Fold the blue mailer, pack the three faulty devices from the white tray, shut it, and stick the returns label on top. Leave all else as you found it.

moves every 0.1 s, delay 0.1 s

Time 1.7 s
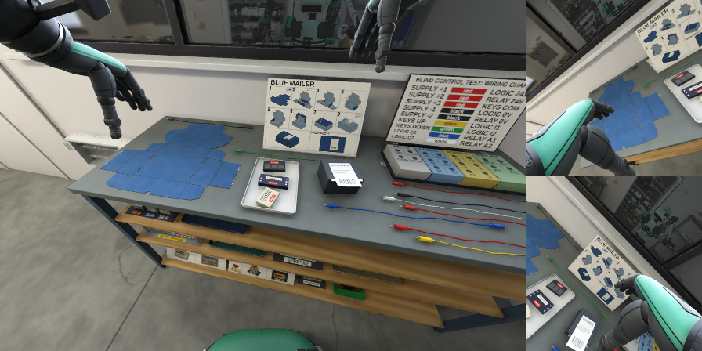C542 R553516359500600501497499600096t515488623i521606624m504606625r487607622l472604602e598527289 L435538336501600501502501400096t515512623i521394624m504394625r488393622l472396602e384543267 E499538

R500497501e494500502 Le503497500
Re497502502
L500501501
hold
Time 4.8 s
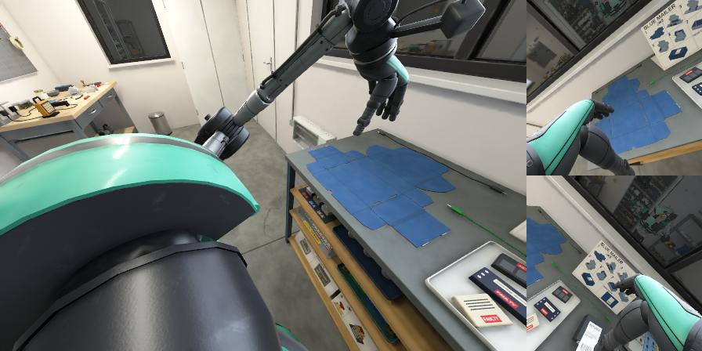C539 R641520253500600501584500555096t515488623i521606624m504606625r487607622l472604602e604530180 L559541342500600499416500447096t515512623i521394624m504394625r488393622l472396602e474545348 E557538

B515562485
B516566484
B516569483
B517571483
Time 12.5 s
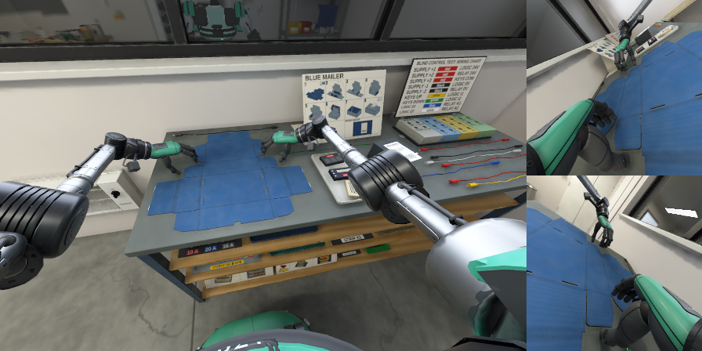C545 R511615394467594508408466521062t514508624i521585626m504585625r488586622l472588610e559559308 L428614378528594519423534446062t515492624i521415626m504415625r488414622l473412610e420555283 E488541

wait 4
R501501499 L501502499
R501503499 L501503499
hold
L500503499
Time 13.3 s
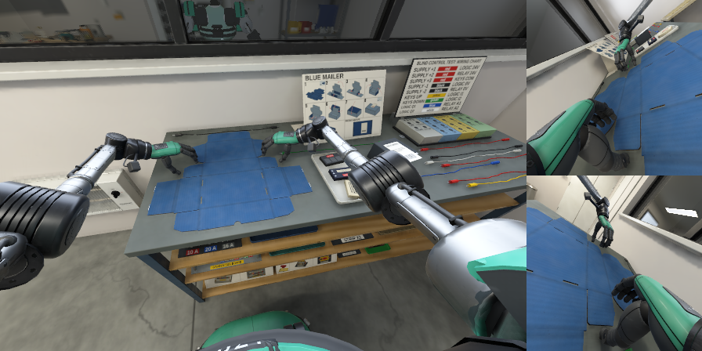C545 R512615394467594508408466521061t515509624i521585626m504585625r488586622l472588610e559560308 L428614378528594520423534446062t515492624i521415626m504415625r488414622l473412610e420555283 E488541

Rt501499500
hold
R499501500 L501502500e497506497
R496501500 L504501501e498507497
R493500499t501499501 L506500502e499505498
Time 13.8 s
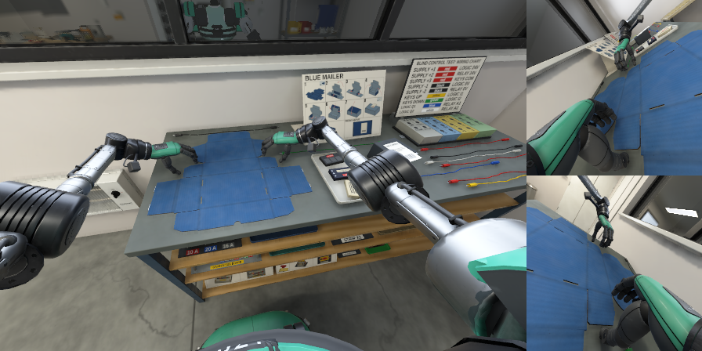C545 R512615394467594508408466521061t515509624i521585626m504585625r488586622l472588610e559560308 L428614378528594519423534446062t514492624i521415626m504415625r488414622l473412610e420555283 E488541

R491500498 L508500502t501500500e500505498
R491500498 L508500502501500500500t501500500
R492501498 L508500502
R493501499t501501500 L507500501
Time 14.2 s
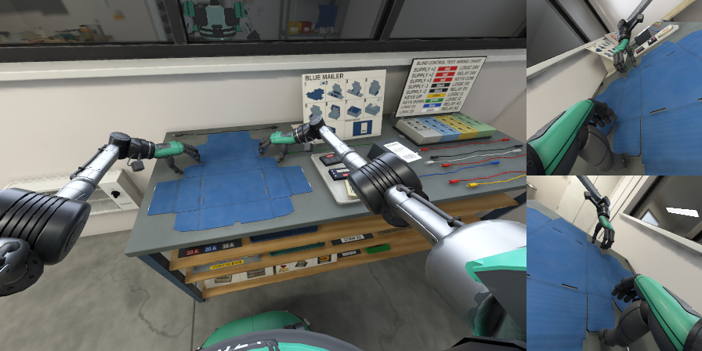C545 R509615393467594508408466521063t515507625i521585626m504585625r488586622l472588610e559561308 L431614378528594520423534446062t515492624i521415626m504415625r488414622l473412610e419558281 E488541

R495501499
R497500500t502503500 L502500501t501498500
R498496500t502504500 L501496501t502496500
R498490500 L502490501
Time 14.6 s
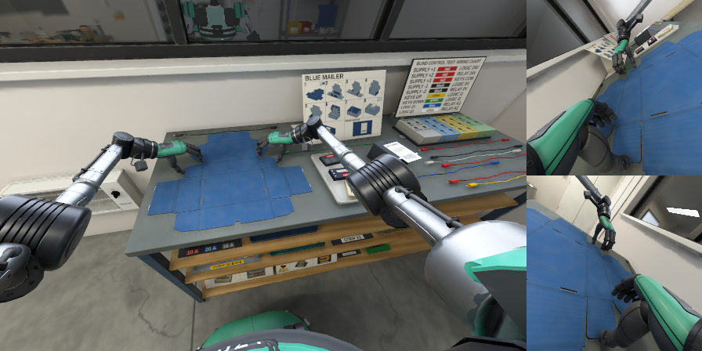C545 R507615393468594508408467521065t514506625i521585626m504585625r488586622l472588610e558562308 L433614379527594520423534446065t514494624i521415626m504415625r488414622l473412610e419559281 E488541

R496483499t503505500 L504484501t502495501
R494479498t503506500 L506479501501500499500t503494501
R490476497500500502500t503507500e510501498 L510476501501500498500t503493501
R486476496501500504500t503508500 L514476502502500497500t503491500
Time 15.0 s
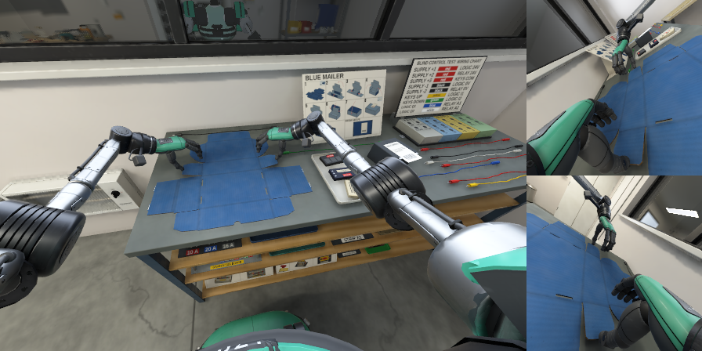C545 R506609393467594508408466521066t514504624i521585626m504585625r488586622l472588610e561563307 L434608379528594520423534447066t514496624i521415626m504415625r488414622l473412610e416561279 E488541

R480478495501500506500t504509500 L520478503503500495500t504490500
R475481494501500508500t504510500 L525481504504500493500t504489500
R472487494502500510500t505512500 L529488504505500491500t505487500
R473494494502500512500t506513500 L527495504506500490500t505487500
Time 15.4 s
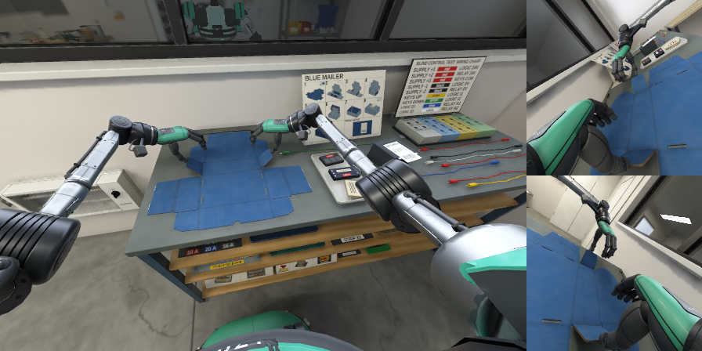C545 R499599392461592510411460520067t513503624i521585626m504585625r488586622l472588610e564564306 L441598380532592523424540448067t513497624i521415626m504415625r488414622l473412610e415563277 E488541

R490496497t505510500 L510497501t505490500
R511493502500500502500 L489493498500500498500t503498500
R528495505499500496500t500497501 L472495494498500503500t500503501
R535504505498500493500t497493501 L465504492496500506500t497507501
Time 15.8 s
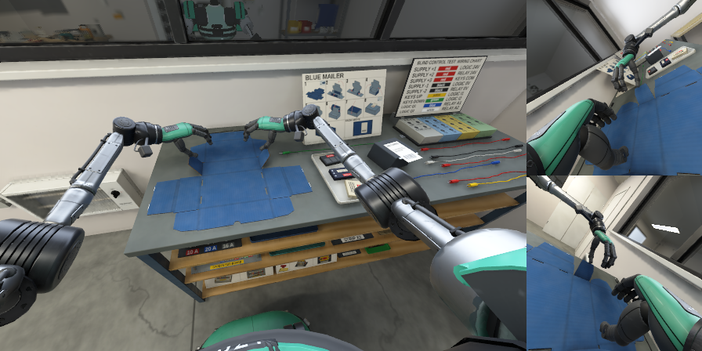C545 R495595390454588511414452520053t518517624i521585626m504585625r488586622l472588610e565567303 L445594380539588527428547450053t518483624i521415626m504415625r488414622l473412610e415566274 E488541

R533516505498500492500t497493501 L467516493495500507500t497507500
R526523506498500492500t498495500 L474523496495500507500t498505500
R511527504498500494500 L488527499496500505500
R497525501499500496500 L502526501498500503500
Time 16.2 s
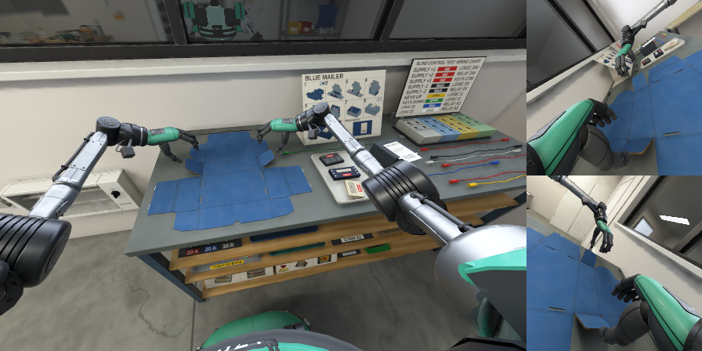C545 R508601392463593508410462521061t516510625i521585626m504585625r488586622l472588610e567563306 L432600378531593522424538447060t516490625i521415626m504415625r488414622l473412610e412562276 E488541

R485514497500500499500 L515514502500500501500
R478500495501500501500 L522500503501500499500
R475490494501500504500 L526490504503500497500e501506497
R474486494502500506500 L527487504504500495500
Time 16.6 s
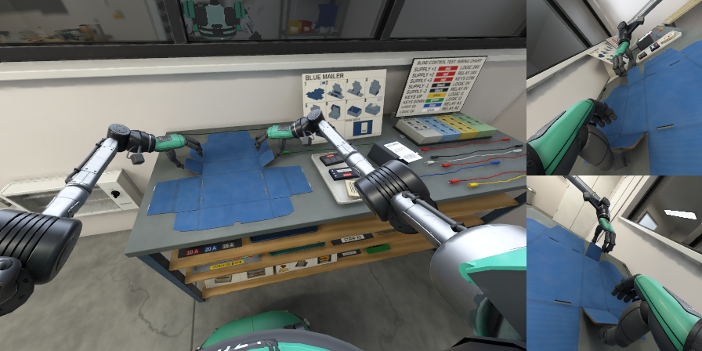C545 R504607392465593508409464521062t515508625i521585626m504585625r488586622l472588610e563564305 L436606378529593520423536447062t515491625i521415626m504415625r488414622l473412610e416563277 E488541

R474489493502500509500e500509495 L527489504505500492500
R473494493503500512500 L529494504507500490500
R474503493503500513500 L528502503508500489500
R474509493503500514500 L526509503508500488500
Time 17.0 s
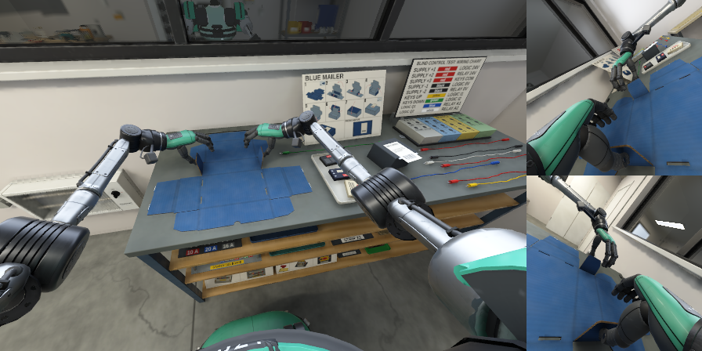C545 R493603389454588511414453520062t515508624i521585626m504585625r488586622l472588610e562568304 L448602380539588527427547450062t515492625i521415626m504415625r488414622l473412610e417567275 E488541

R479514494503500513500 L521515502507500489500
R485516496503500511500 L516516501506500491500t500499499
R492510498502501507500 L509511500504500494500
R497504498
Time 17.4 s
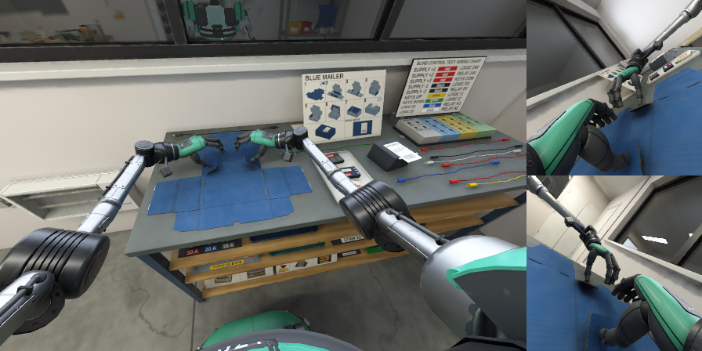C545 R483607387439578514424438517062t515508624i521585626m504585625r488586622l472588610e556573301 L457606382551578536436562456062t515492624i521415626m504415625r488414622l473412610e423573275 E488541

R499500499
Rt500501500
hold
R502498500 L499498500t501501501
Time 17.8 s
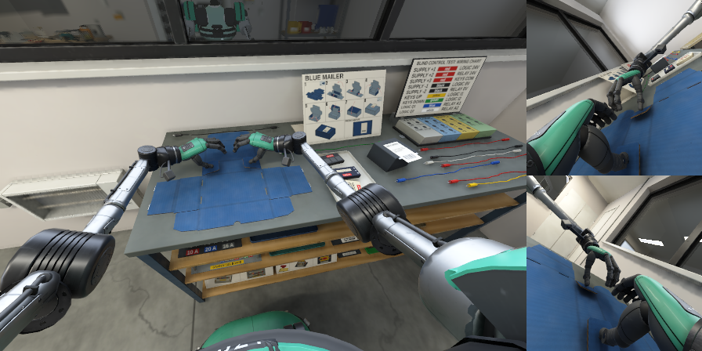C545 R482608387438577515425436517062t515508624i521585626m504585625r488586622l472588610e555574300 L458607382553576537437565457061t515491624i521415626m504415625r488414622l473412610e424573275 E488541

R509489502499500497500 L492489499498500503500
R517480504498500494500 L482480498497500505500
R529478507498500492500 L470478496495500507500
R538482507498500491500t500499500 L462482492494500508500
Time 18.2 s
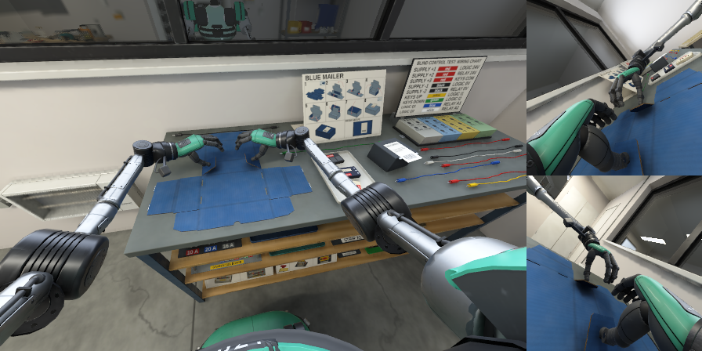C545 R486604387441579514423439518061t515509624i521585626m504585625r488586622l472588610e559573301 L454603381550579535435561455062t515492625i521415626m504415625r488414622l473412610e421572274 E488541

R541488497498500490500 L464487482495499508500
R537492483498499491500e540503489 L471492471495500507500e466507473
R531495468498500493500 L482495459496500506500
R525494459498500495500 L491494453497500504500
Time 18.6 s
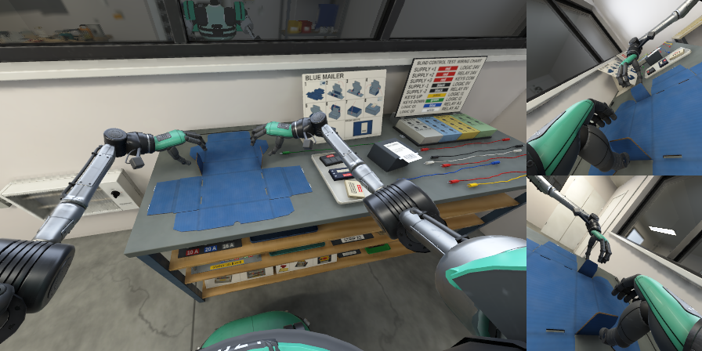C545 R502599386452587512415451519062t515509624i521585626m504585625r488586622l472588610e572572299 L440598374541587529429550450062t515492625i521415626m504415625r488414622l473412610e410571268 E488541

R522495454498500496500 L497495449497500503500
R520497454498499496500 L498497450497501503500
R519503454499499496500 L499503451497501503500
R517509455499499496500 L500508452497500503500
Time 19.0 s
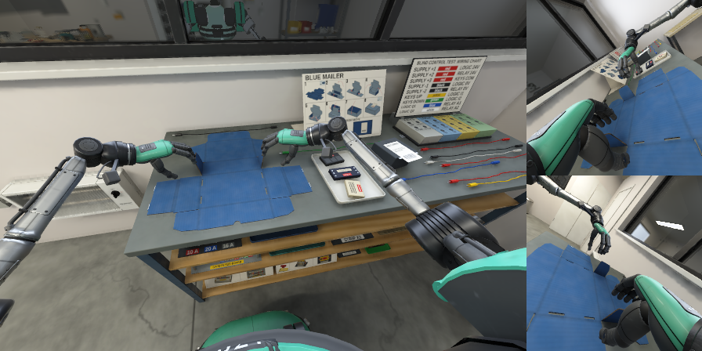C545 R512597368458590510412457521062t515509624i521585626m504585625r488586622l472588610e590576287 L437596354535590525426543448062t515492625i521415626m504415625r488414622l473412610e397576249 E488541

R516516456498500496500 L502515453497500503500
R514520458498500496500e529493470 L503520456497501503500
R511521463499499496500 L503521461498501503500
R509518469499499497500 L503518468498500502500
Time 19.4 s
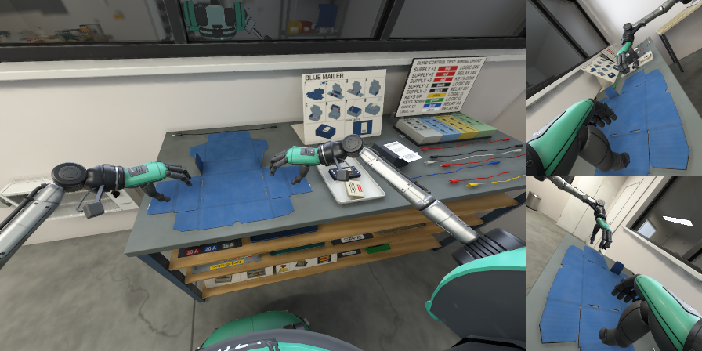C545 R519603350464593509410463521062t515509624i521585626m504585625r488586622l472588610e604575274 L437602334530593522424537447062t515492625i521415626m504415625r488414622l473412610e389576231 E488541

R505511482 L502511481e493493483
R502504494 Le496495495
hold
hold
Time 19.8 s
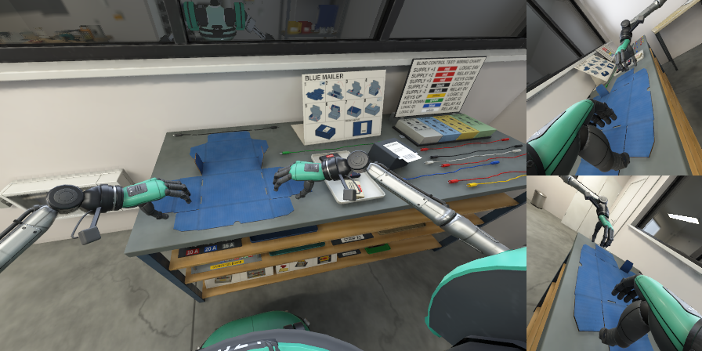C545 R522608341466594508409465521062t515509624i521585626m504585625r488586622l472588610e609573268 L438607325528594520423535446062t515492625i521415626m504415625r488414622l473412610e387574223 E488541

hold
hold
R498509501 L500509500500501500500
R497517502500501499500 L500518502
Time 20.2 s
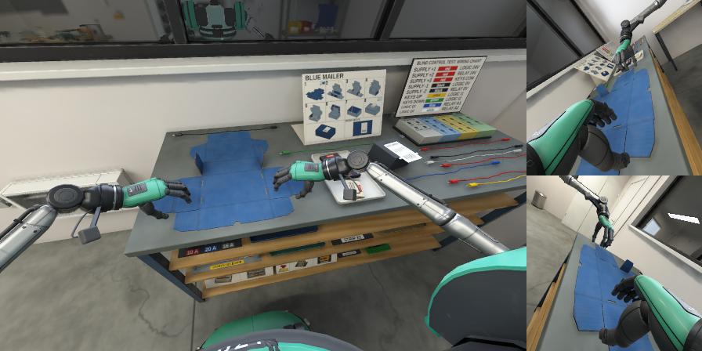C545 R522608341466594508409466521062t515509624i521585626m504585625r488586622l472588610e609573268 L438607325528594520423535446062t515492625i521415626m504415625r488414622l473412610e387574223 E488541

R498519502 L500519502499501501500
R499513501 L500513501
R500507500 L500507500
hold
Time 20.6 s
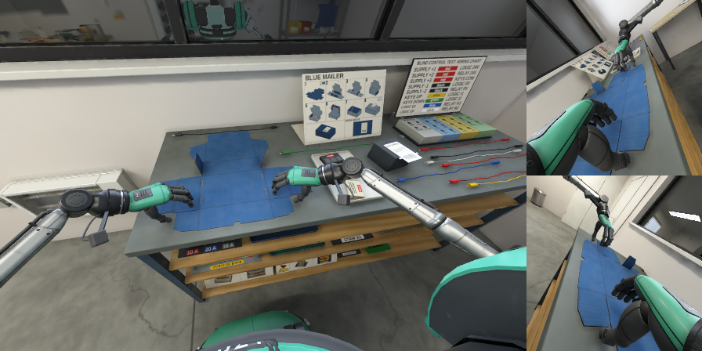C545 R521615342467594508408466522062t515508624i521585626m504585625r488586622l472588610e607575267 L438614326528594519422534447062t515492625i521415626m504415625r488414622l473412610e389576224 E488541

hold
Lt500501500
R499502500 L501502500
R497501499t501498500 L503500500
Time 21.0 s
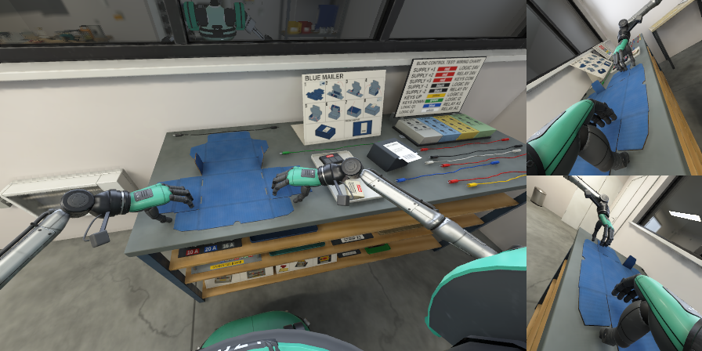C545 R521615342468594508408467522061t515509624i521585626m504585625r488586622l472588610e607575268 L438614326527594519422533447061t515491625i521415626m504415625r488414622l473412610e389576225 E488541

R494499497 L506499500
R491499497 L509499501
R491499498 L509499501
R492499499 L508499501
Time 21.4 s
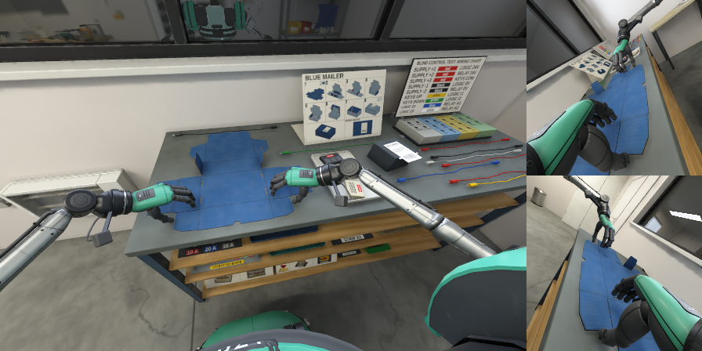C545 R519615341468594508408467522062t515508624i521585626m504585625r488586622l472588610e607576268 L440614326528594519422533447062t515492625i521415626m504415625r488414622l473412610e389577225 E488541

R493500499 L507499501
R495500499t500501500
R497500499t501503501 L502500500t502498500
R498495499t502505501 L502495500t503496500
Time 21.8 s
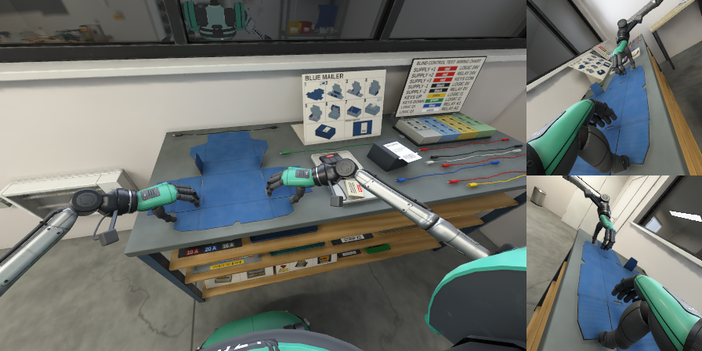C545 R517614341468594508408467522066t514504624i521585626m504585625r488586622l472588610e606576269 L442614326527594519422533447065t513495624i521415626m504415625r488414622l473412610e389577226 E488541

R498490499t502506501 L502489500
R497484499t502508500 L503483501t503494500
R494480499t503509500 L505480501501500499500t503493500
R490477498500500502500t503510500 L510477502502500498500t504492500
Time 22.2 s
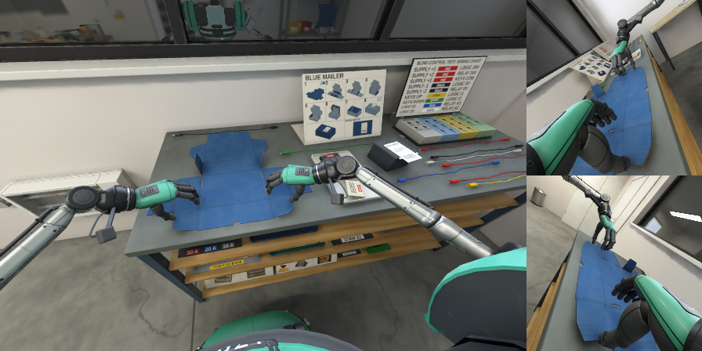C545 R516611341468594508408467522067t514503624i521585626m504585625r488586622l472588610e606575269 L443610326527594519422533447067t514496624i521415626m504415625r488414622l473412610e389576226 E488541

R486476497500500504500 L514476502502499497500t504490500
R481478495501500506500t504512500 L520478503503499495500t504489500
R476481494502500508500t504513500 L525481504504500493500t505488500
R472488493502500510500t505515500 L528488504505500491500t505487500
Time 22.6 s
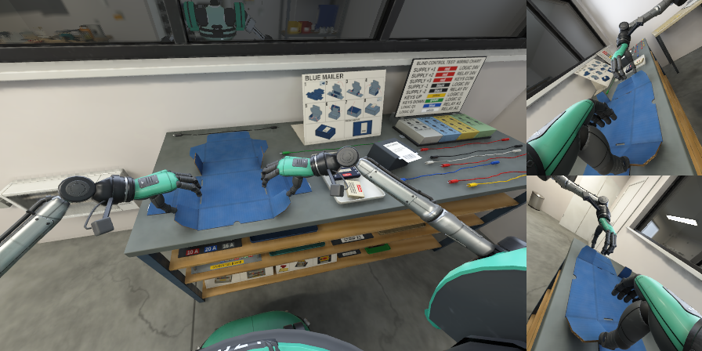C545 R511601340464593509410463521068t513503624i521585626m504585625r488586622l472588610e606575271 L448600327530593522423537448067t513497624i521415626m504415625r488414622l473412610e388575228 E488541

R474494494501500512500t506515500 L526495504506500490500t505487500
R490496497t505512500 L509495501
R510491502500501502500t503502500 L488490498501500498500t502501501
R527494505500501496500t500495501 L472494494498500503500t499505501
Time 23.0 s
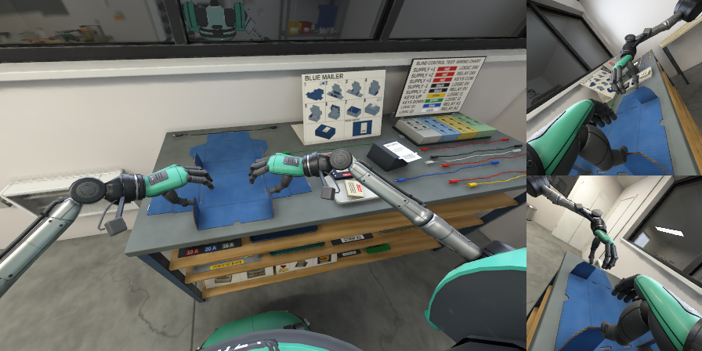C545 R503596337454588510414453520052t518518624i521585626m504585625r488586622l472588610e603578270 L457595328539588527427548451053t518483624i521415626m504415625r488414622l473412610e391579228 E488541

R535505505498500493500t497491501 L466506492495500506500t497508501
R533517506498500492500t497491500 L468517494495500507500
R526524506498500492500e507491498 L474523497495500506500t498504500
R511527503498500494500 L488527499496500505500
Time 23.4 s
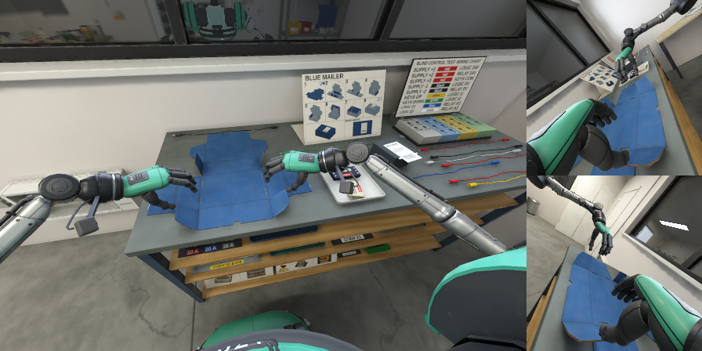C545 R515598340461592510411460522059t516511625i521585626m504585625r488586622l472588610e609573269 L444597325533592523424540449060t516490625i521415626m504415625r488414622l473412610e387574225 E488541

R498525500499500496500t499499500 L502526501
R485514497500500499500 L515515502
R478500496501500502500 L522500503501500499500
R475490495501500504500 L526489504503500497500
